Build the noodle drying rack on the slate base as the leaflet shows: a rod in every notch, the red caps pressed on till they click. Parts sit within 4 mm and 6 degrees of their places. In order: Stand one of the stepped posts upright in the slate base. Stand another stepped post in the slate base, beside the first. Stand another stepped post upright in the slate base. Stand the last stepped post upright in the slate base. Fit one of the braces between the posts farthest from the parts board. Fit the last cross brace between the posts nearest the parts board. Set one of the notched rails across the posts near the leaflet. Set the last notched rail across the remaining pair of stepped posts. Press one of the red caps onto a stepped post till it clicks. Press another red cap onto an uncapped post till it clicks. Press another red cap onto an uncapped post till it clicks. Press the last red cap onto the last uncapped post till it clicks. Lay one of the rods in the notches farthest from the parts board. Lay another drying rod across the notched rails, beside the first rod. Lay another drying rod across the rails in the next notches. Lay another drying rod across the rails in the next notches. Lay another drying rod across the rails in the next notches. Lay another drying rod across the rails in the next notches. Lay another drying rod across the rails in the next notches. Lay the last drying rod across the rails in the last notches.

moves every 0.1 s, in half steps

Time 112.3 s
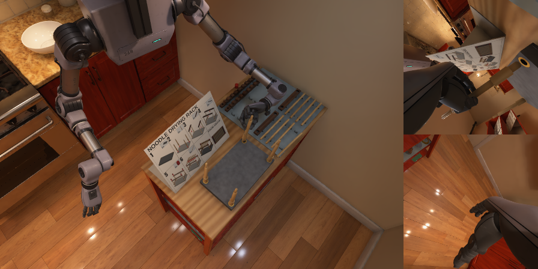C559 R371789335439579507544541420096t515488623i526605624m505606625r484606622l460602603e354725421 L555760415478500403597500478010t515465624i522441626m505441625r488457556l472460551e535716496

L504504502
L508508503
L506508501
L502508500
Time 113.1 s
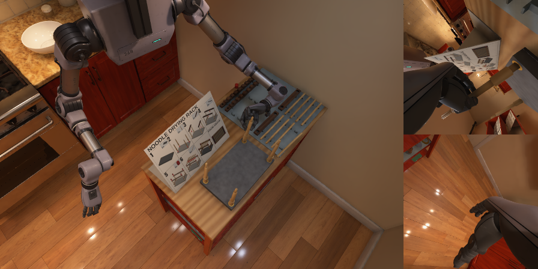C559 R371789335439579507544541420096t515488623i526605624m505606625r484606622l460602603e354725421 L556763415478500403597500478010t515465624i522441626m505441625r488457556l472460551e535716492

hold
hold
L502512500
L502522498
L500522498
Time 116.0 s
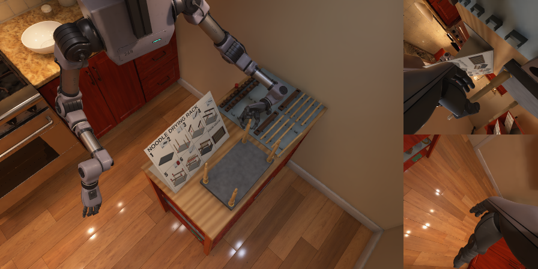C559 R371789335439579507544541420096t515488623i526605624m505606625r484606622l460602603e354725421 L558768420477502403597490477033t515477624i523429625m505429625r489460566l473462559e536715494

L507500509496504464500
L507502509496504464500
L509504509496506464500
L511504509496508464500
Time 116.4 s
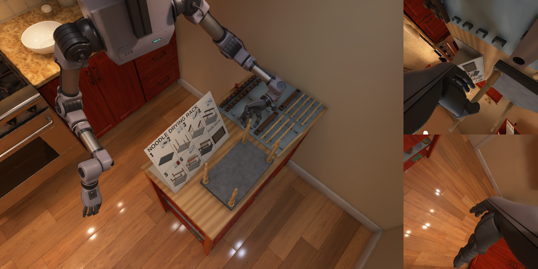C559 R371789335439579507544541420096t515488623i526605624m505606625r484606622l460602603e354725421 L560769422474506404589463474033t515477624i523429625m505429625r489460566l473462559e535715502

L511502509496508464500
L511502509496510464500
L511504507496512464500
L511504505494512466500
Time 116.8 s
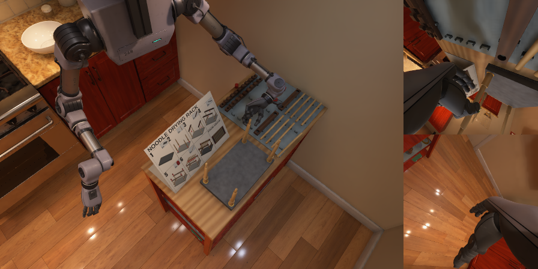C559 R371789335439579507544541420096t515488623i526605624m505606625r484606622l460602603e354725421 L562770424469510406573439469033t515477624i523429625m505429625r489460566l473462559e534715506

L511504509494512466500
L511504509496512466500
L511502507496514466500
L511502507494516466500
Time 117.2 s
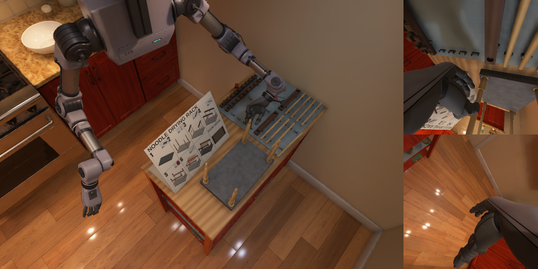C559 R371789335439579507544541420096t515488623i526605624m505606625r484606622l460602603e354725421 L564771426463516409551421466033t515477624i523429625m505429625r489460566l473462559e533714510

L513504507494516468500
L513504507496516468500
L511504507496518468500
L511502507496518468500
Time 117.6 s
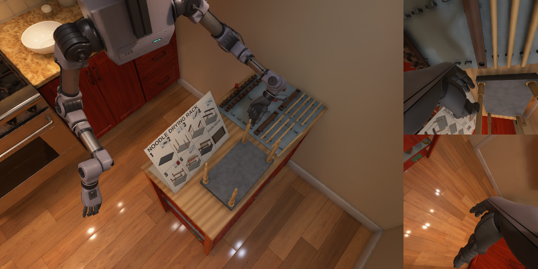C559 R371789335439579507544541420096t515488623i526605624m505606625r484606622l460602603e354725421 L566772428456522413528411464033t515477624i523429625m505429625r489460566l473462559e533714512

L511502507496518468500
L513502507496520468500
L511504507497520470500
L511504507497520470500
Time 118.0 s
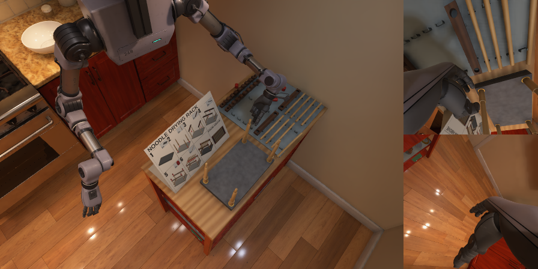C559 R371789335439579507544541420096t515488623i526605624m505606625r484606622l460602603e354725421 L569773430449532420498406465033t515477624i523429625m505429625r489460566l473462559e531715513

L511502507497522470500
L511502505497522470500
L511502505497522470500
L511502505497522470500
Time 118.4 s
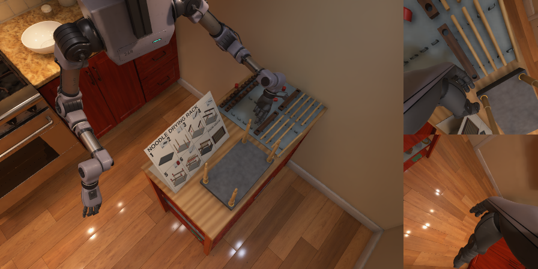C559 R371789335439579507544541420096t515488623i526605624m505606625r484606622l460602603e354725421 L571774431445540427474409469033t515477624i523429625m505429625r489460566l473462559e530715514

L511502505499522470500
L511502505499522472500
L511502505499524472500
L511502507499524472500
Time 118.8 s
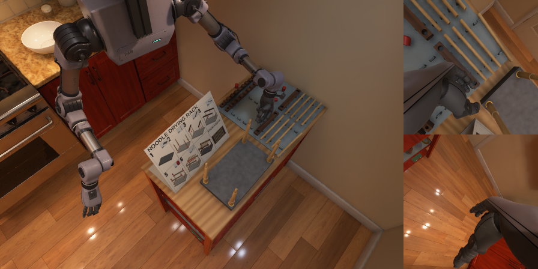C559 R371789335439579507544541420096t515488623i526605624m505606625r484606622l460602603e354725421 L574775433443554438447418479033t515477624i523429625m505429625r489460566l473462559e528716515

L509502507499524470500
L509502505499524472500
L508502503501524472500
L509504505501524472500
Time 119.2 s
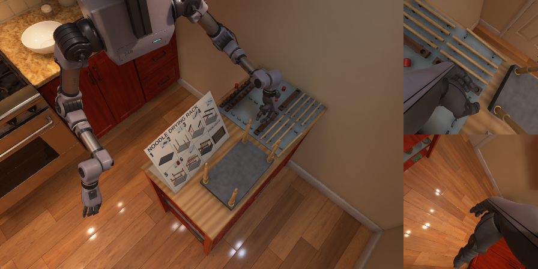C559 R371789335439579507544541420096t515488623i526605624m505606625r484606622l460602603e354725421 L576775435445566449427432491033t515477624i523429625m505429625r489460566l473462559e526717517

L509504505501524472500
L509502505501524472500
L508500503501526474500
L507502505503526473500
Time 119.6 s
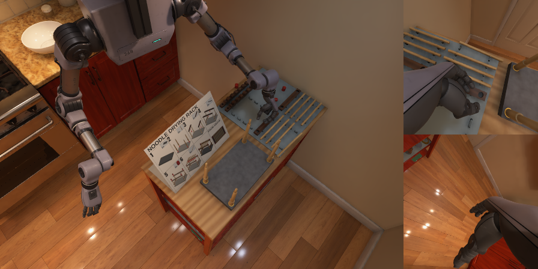C559 R371789335439579507544541420096t515488623i526605624m505606625r484606622l460602603e354725421 L578776436451577459414449507033t515477624i523429625m505429625r489460566l473462559e523718518

L507504505503524471500
L507504505503524471500
L506502503503524473500
L508502503503526473500
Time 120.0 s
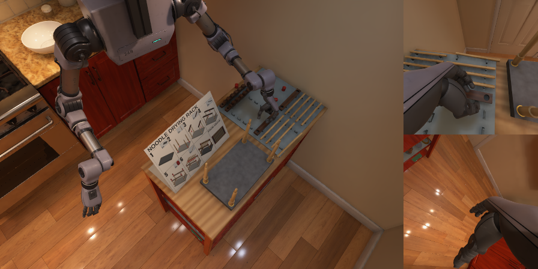C559 R371789335439579507544541420096t515488623i526605624m505606625r484606622l460602603e354725421 L580777437460586468408465520033t515477624i523429625m505429625r489460566l473462559e520719519

L507504505505526471500
L505504506505524471500
L504504504505524473500
L506504503505524473500
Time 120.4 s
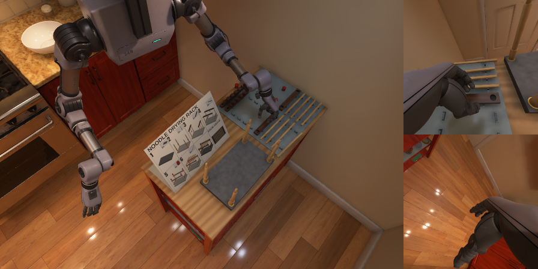C559 R371789335439579507544541420096t515488623i526605624m505606625r484606622l460602603e354725421 L582778439477595479409486540033t515477624i523429625m505429625r489460566l473462559e517721520

L507504505505524473500
L505504506505524473500
L504506504505524473500
L504506504505524473500
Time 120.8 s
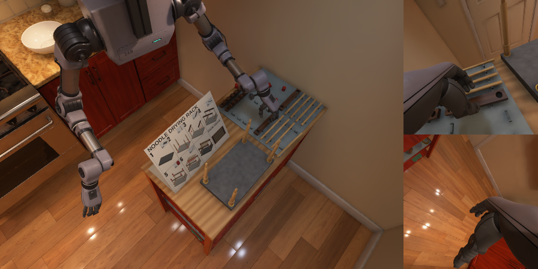C559 R371789335439579507544541420096t515488623i526605624m505606625r484606622l460602603e354725421 L584779440493599486417502556033t515477624i523429625m505429625r489460566l473462559e513721521

L507506505507524473500
L507506505505520475500
L507510505504512483500
L509514507503506492500
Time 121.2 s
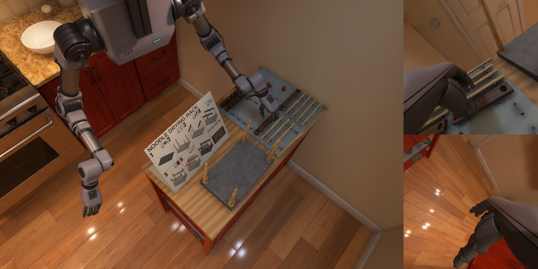C559 R371789335439579507544541420096t515488623i526605624m505606625r484606622l460602603e354725421 L586781441509599490428513568033t515477624i523429625m505429625r489460566l473462559e511722522

L508522503
L504526502
L500518500
L500506500
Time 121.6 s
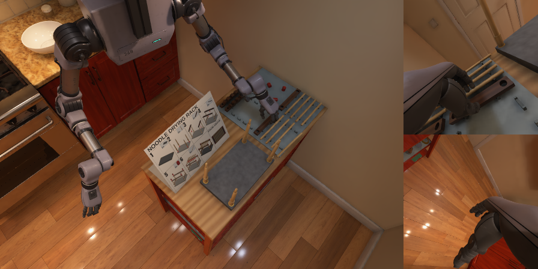C559 R371789335439579507544541420096t515488623i526605624m505606625r484606622l460602603e354725421 L587786442510599491429514569033t515477624i523429625m505429625r489460566l473462559e510723520

hold
hold
L500516500498502500500
L502532500
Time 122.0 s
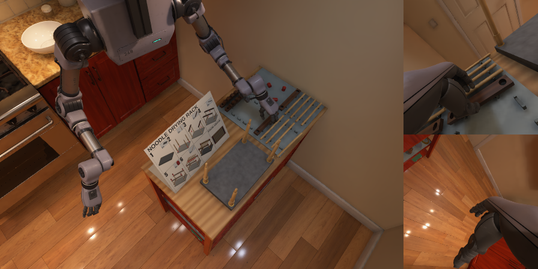C559 R371789335439579507544541420096t515488623i526605624m505606625r484606622l460602603e354725421 L588788442510599490429514569033t515477624i523429625m505429625r489460566l473462559e510723520

L500536500
L500530500
L500518500
hold
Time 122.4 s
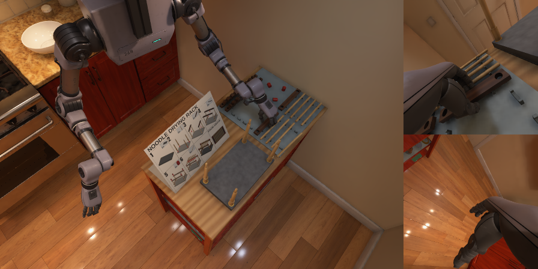C559 R371789335439579507544541420096t515488623i526605624m505606625r484606622l460602603e354725421 L588793442510599490429514569033t515477624i523429625m505429625r489460566l473462559e509725516

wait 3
Lt500499500i500501500m500502500
Lt500496500i500504500m500505500
Lm500505500
Lt500496500i500504500m500505500
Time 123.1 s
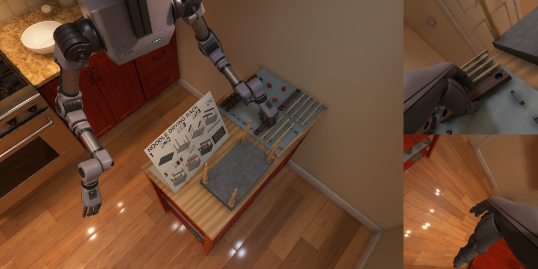C559 R371789335439579507544541420096t515488623i526605624m505606625r484606622l460602603e354725421 L588793442510599490429514569028t515475624i522432625m505433626r489460566l473462559e509725516

Lt500499500i500504500m500501500
Lt500501500i500504500
Lt501496500i500501500m500503499
Lt502485496i500506498m500509497r500500498l500500498
Lt503474492i499511497m500513495r500500497
Lt503472490i499513496m500514494l500500497
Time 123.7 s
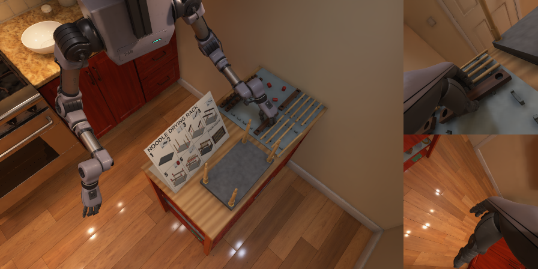C559 R371789335439579507544541420096t515488623i526605624m505606625r484606622l460602603e354725421 L588793442510599490429514569023t515473624i522434625m505435625r489460564l473462558e509725516

L500498500t503472490i499514496m500515494r500500497
L500482500r500500497l500500498
L500466500l500500498
L500460498500504500500r500500497l500500498
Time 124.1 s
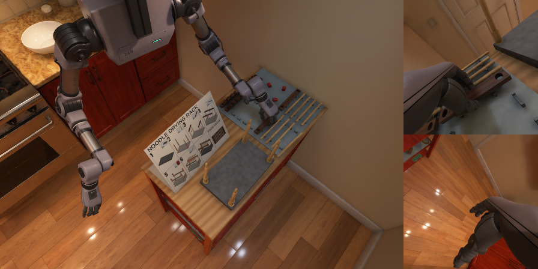C559 R371789335439579507544541420096t515488623i526605624m505606625r484606622l460602603e354725421 L588789442510599490429515569023t515472624i522435625m505435625r489460561l473462555e509724518

L501456494500510500500
L505440477500520502500r500499497l500499498
L509424459498528504500
L511412442497534506500
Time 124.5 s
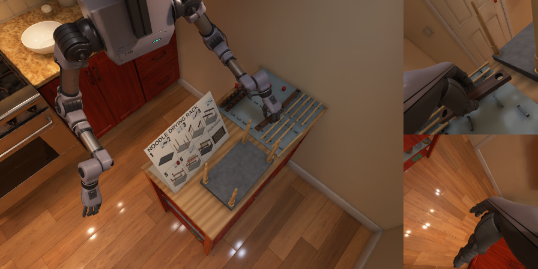C559 R371789335439579507544541420096t515488623i526605624m505606625r484606622l460602603e354725421 L588777437508599488439514578022t515472624i522435625m505435625r488459557l473461553e517720521

L509412437497536506500r500499499l500499498
L506412431495536507500
L504414427493534509500
L499416426493536509500r500499499l500499499
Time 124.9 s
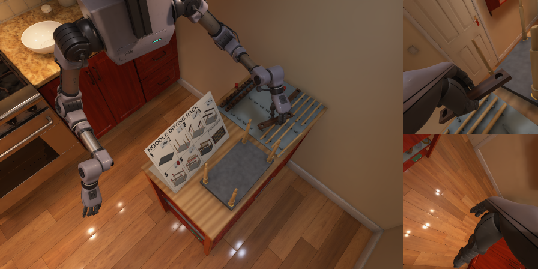C559 R371789335439579507544541420096t515488623i526605624m505606625r484606622l460602603e354725421 L589758422499599484461515591022t515472624i522435625m505435625r488458557l472460551e530715515

L494420426493536507500
L485424423495536507500
L477426422494536505500
L469430423494534501500
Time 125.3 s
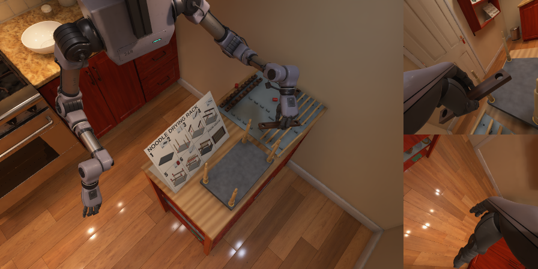C559 R371789335439579507544541420096t515488623i526605624m505606625r484606622l460602603e354725421 L586741405490598481487518598022t515472624i522435625m505435625r488457556l472460551e537714499

L461434424496534498500
L453440425498534498500
L445442426498534496500
L437446427499534494500
